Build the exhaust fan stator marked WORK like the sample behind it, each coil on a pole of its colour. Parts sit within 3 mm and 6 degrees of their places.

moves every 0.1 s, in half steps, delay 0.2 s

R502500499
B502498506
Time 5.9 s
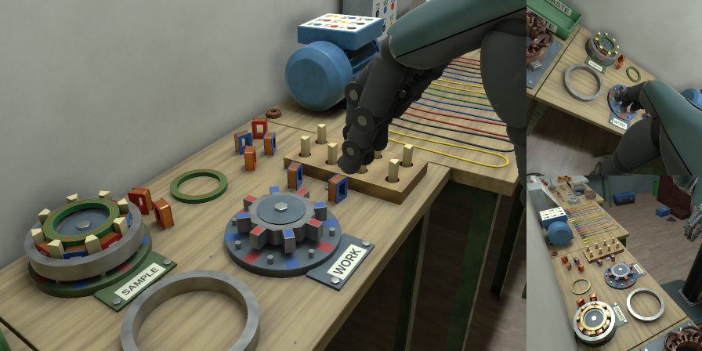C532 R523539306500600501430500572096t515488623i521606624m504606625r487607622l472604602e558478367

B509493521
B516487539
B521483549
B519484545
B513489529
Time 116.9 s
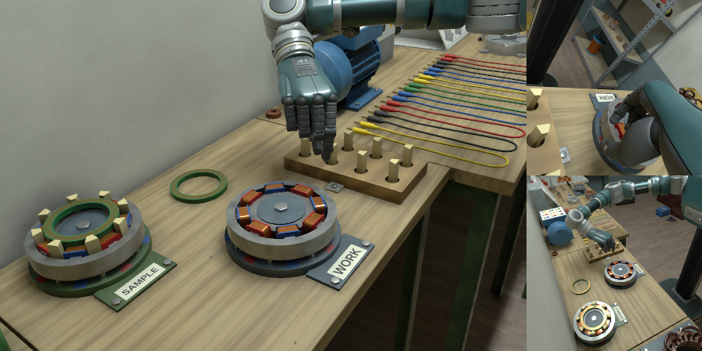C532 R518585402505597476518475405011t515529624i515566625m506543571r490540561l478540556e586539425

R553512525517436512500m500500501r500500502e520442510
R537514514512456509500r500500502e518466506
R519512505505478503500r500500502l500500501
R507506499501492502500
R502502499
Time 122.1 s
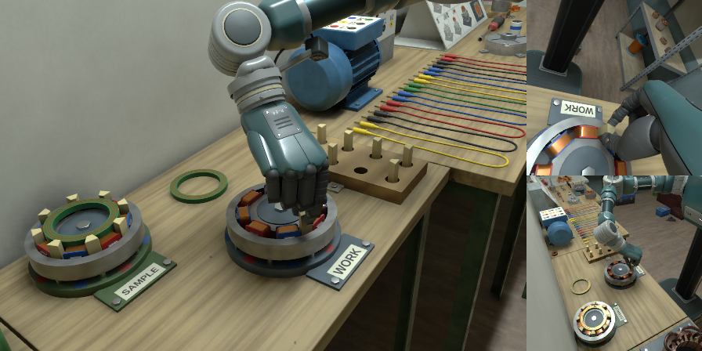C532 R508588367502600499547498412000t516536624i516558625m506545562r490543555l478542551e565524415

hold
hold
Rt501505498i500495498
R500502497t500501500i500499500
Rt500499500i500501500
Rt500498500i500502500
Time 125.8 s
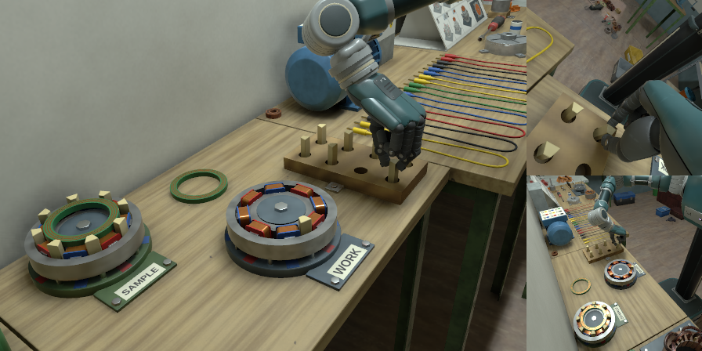C532 R546592403501600500581499441002t515534625i516559626m506544574r490540566l479539560e598524429

Rt501511496i502489495m500500497r500500497l501500497
Rt501512496i502488496
Rm500500497r500500497l501501497
R500494497m500500497r500500497
R500486497m500500497l501500498
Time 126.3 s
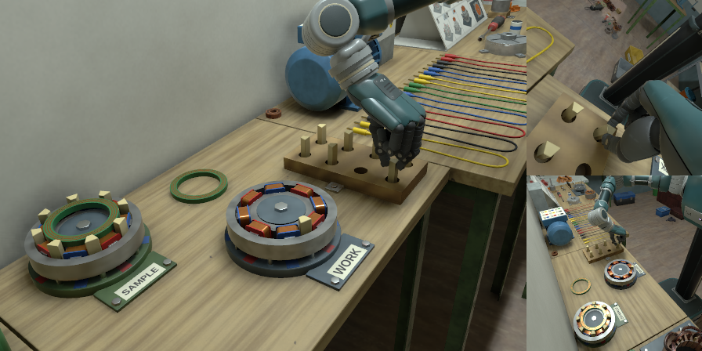C532 R546592403501600500581499441000t515535624i516557625m506544572r490540563l479539557e598524429

R500462497m500500497r500500497l500500498
R500432497
R495414491500498500500m500500497r500501497l500500498e500460497
R485416481500494500500
R462436461500488500500m500500497r500501498l500501498
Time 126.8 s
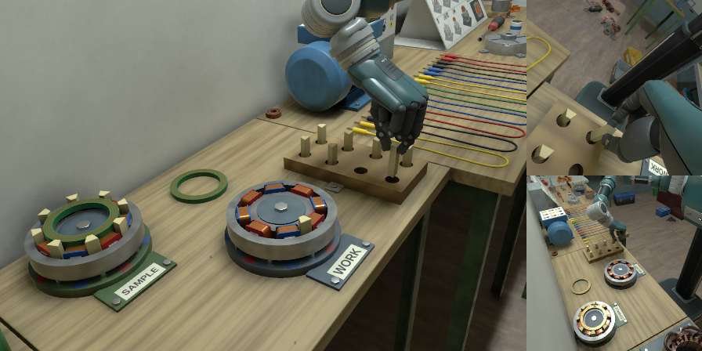C532 R546583403501600500581500441000t515535624i516557626m507544567r490540559l479540554e599521429

R437464440500482500500
R417488420502476499500e390488467
R405500409502472499500m500501498r499501499l500501499e371474449
R405508409502470499500e376478440
R414520417500474500500e390498439
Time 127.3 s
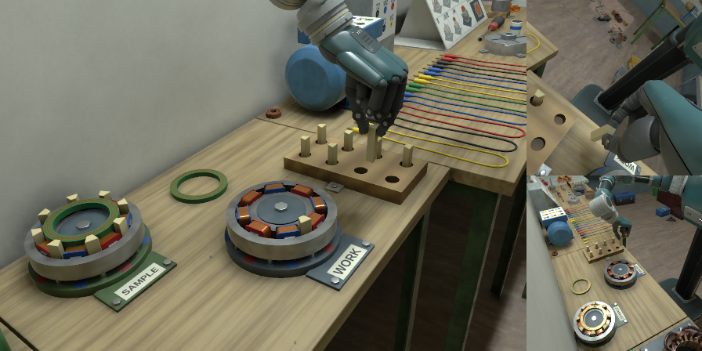C532 R532572391501600501588499453000t515535624i516557626m507544564r490541557l478541552e585514425

R438528437500480500500r500502499e420514451
R463528463498488501500
R484520482
R495510491500498500500
R499502496
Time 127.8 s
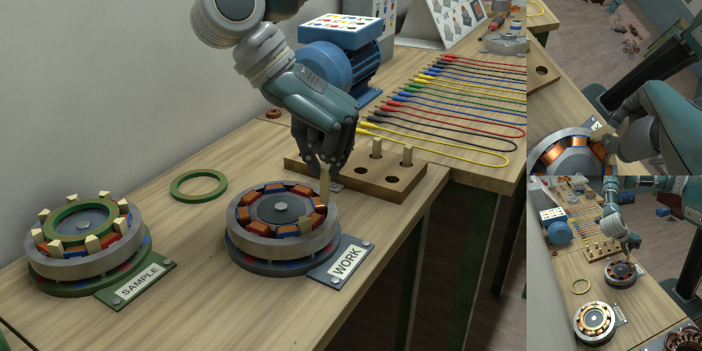C532 R515577375502600501595499470001t515535624i516557626m507545563r490543556l478541551e561513412

hold
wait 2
R500500497
R500502497499500498500
R498506497498500497500
R498510497499500496500
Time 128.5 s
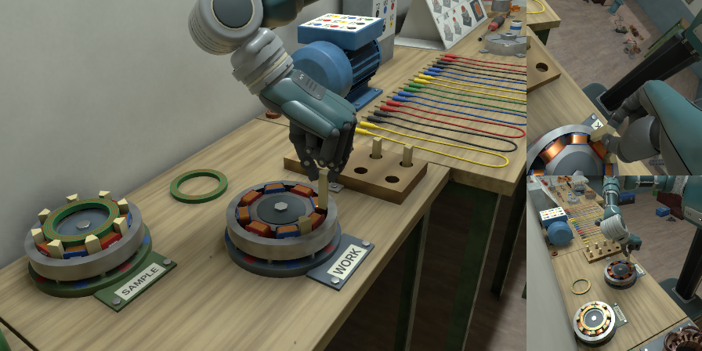C532 R515578375502600501595498470001t515535624i516557626m507545563r490543556l478541551e560514411

R496512498
R497516500
R499524498
R500534497500500500500
R500538497e496520498
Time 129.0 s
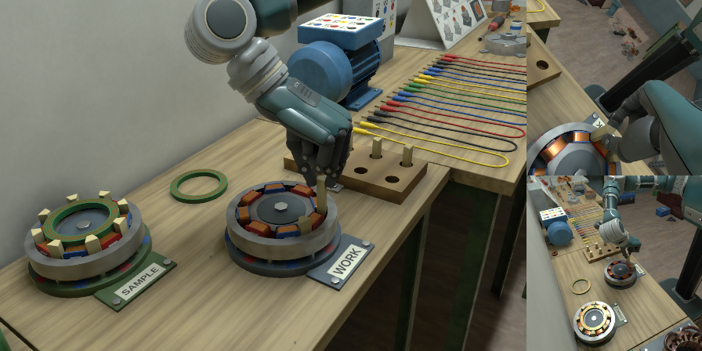C532 R514581375504600500595496470001t515535624i516557626m507545563r490543556l478541551e558517410

R502536496e496518498
R500524497e495508497
R502512499t503511496
hold
R500500497
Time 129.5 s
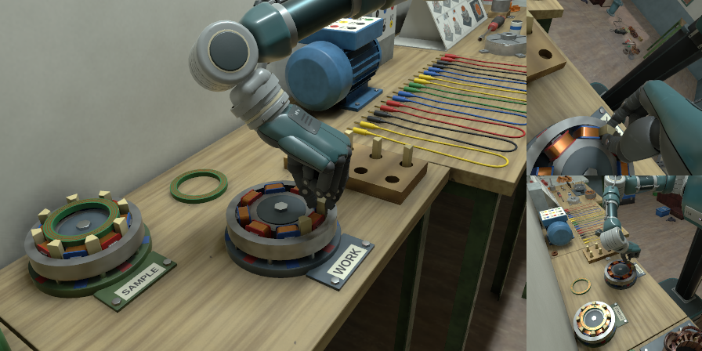C532 R515589375504600500595496470001t515535624i516557626m507545563r490543556l478541551e557521410

hold
hold
R500500497500496500500
R500500497500492500500t500508498i501492497
Rt500503499i500497499
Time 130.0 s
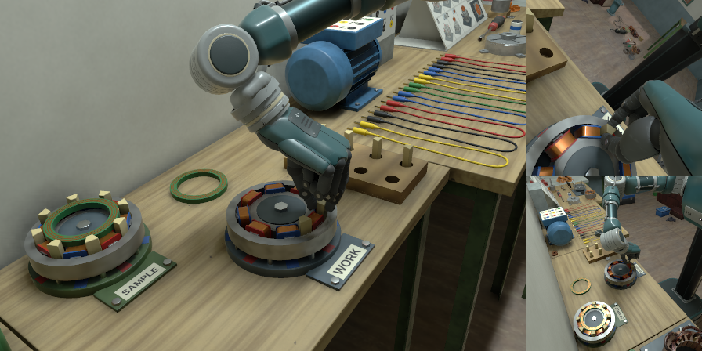C532 R514590375504600500595496470001t516535624i516557626m507545563r490543556l478541551e557521410

Rt500499500i500501500
Rt500499500i500501500
Rt500498500i500502500
Rt500498500i500502500
Rt500494500i499507500m500500502r500499501l500499501
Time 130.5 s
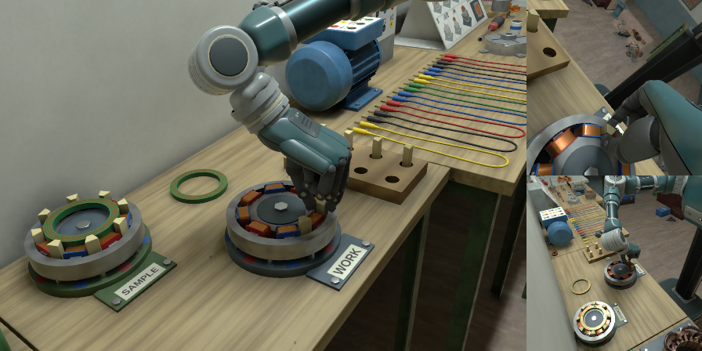C532 R514590375504600500596496473003t516533624i516559626m507545563r490543556l478541551e557521409

Rr500500503l501498503
Rt499497500m500499507r500499505l501498505
Rm500499504r500497505
Rm500499507r500498506
Rm499500505r500500503l500500502
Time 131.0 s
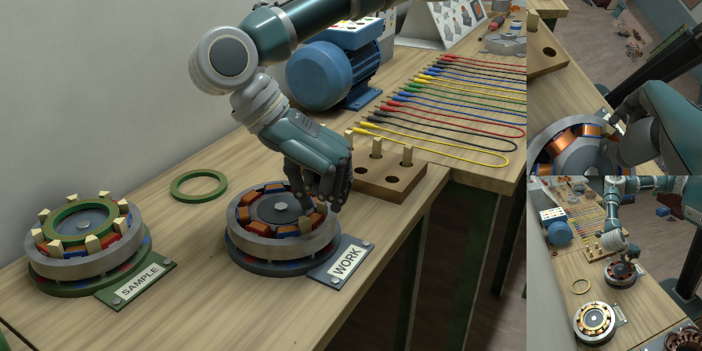C532 R514590375504600500596496473012t515528624i515566626m507544567r490542560l479539555e557521409

Rm499500505r500500503
Rr500500502l500500502
R500496497m500500502
R502484499l500500502
R504470499
R512452509500502500500
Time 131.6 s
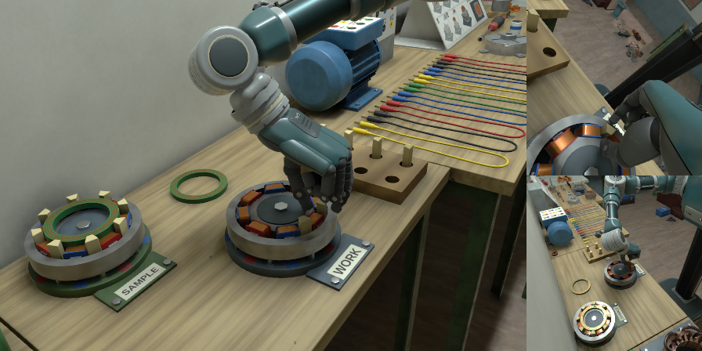C532 R514590375504600500596496473012t515528624i515566626m506543574r490541565l478539558e557521409

R526442523500506500500
R550454547501514502500e565472543
R572478568501520502500e589478555
R588494586501526502500e611488560
R597498594501528502500e624498557
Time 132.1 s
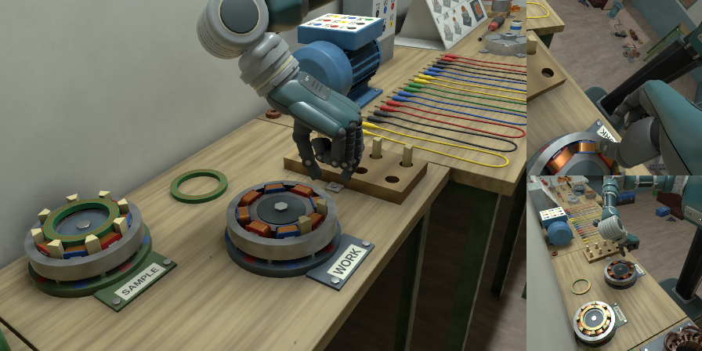C532 R519579380504600500595496470012t515528624i515566626m506543574r490541565l478539559e564515414

R601500596501528502500e630500548
R599504593501528502500
R586520583501524502500
R573538570501520502500
R550544547503514500500
